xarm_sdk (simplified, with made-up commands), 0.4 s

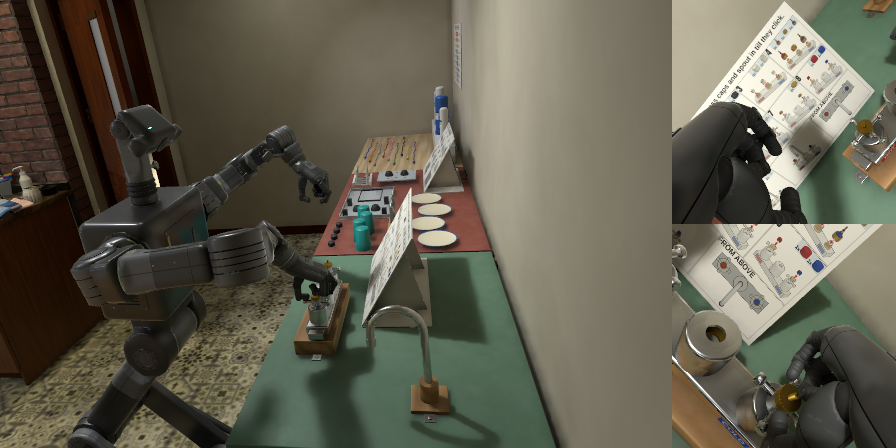R 378 54 130, 0 0 -100, 96 28 0, 19, tips 17 23 106, 17 71 107, 6 43 73, -10 40 66, -21 39 60. L 339 338 293, 0 0 -100, -94 34 0, 19, tips 17 -23 107, 17 -71 108, 7 -43 74, -10 -40 66, -21 -39 60. Base. Camera 664 -969 747, -19 91 -36, 98 16 -11
right.set_servo_cartesian([378.1, 54.1, 129.8, 180.0, 0.1, 106.4])
right.set_gripper_position(167)
right.move_thumb(16.9, 23.1, 106.2)
right.move_index(17.2, 70.7, 107.1)
right.move_middle(6.3, 43.3, 73.5)
right.move_ring(-10.0, 40.5, 66.0)
right.move_little(-21.4, 39.4, 59.6)
left.set_servo_cartesian([338.8, 338.4, 292.6, -179.8, -0.1, -109.9])
left.set_gripper_position(172)
left.move_thumb(16.8, -22.8, 106.7)
left.move_index(16.9, -71.2, 107.9)
left.move_middle(6.6, -43.3, 74.3)
left.move_ring(-10.1, -40.4, 66.5)
left.move_little(-21.5, -39.2, 59.8)
base.move(0.0, 0.0, 0.0)

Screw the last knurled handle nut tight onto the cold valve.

right.set_servo_cartesian([378.7, 56.6, 129.5, 180.1, 0.1, 109.3])
right.set_gripper_position(172)
right.move_thumb(16.9, 22.5, 106.3)
right.move_index(17.2, 71.0, 107.2)
right.move_middle(6.3, 43.4, 74.0)
right.move_ring(-10.0, 40.6, 66.2)
right.move_little(-21.1, 39.5, 59.8)
left.set_servo_cartesian([338.9, 339.1, 292.3, -179.8, -0.1, -109.9])
left.set_gripper_position(171)
left.move_thumb(16.8, -22.6, 106.8)
left.move_index(16.9, -71.3, 108.0)
left.move_middle(6.6, -43.2, 73.6)
left.move_ring(-10.1, -40.6, 65.9)
left.move_little(-21.2, -39.3, 59.9)
